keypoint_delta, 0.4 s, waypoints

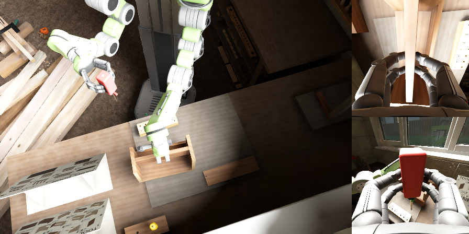R -280 906 518, 75 16 -64, -65 -1 -76, 35, tips 18 -22 144, 18 28 147, -18 29 147, -18 -22 144. L -83 1187 308, 3 99 -11, -21 11 97, 11, tips 18 13 146, 18 -13 145, -18 -13 145, -18 14 146. Base. Camera 2208, -2 92 38, 100 2 0

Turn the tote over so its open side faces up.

R491481513485500481502500506t500537480i501445466m501446467r500548467 L464497494494499482469500504t500463475i500545469m500545469r500451454 B500500500
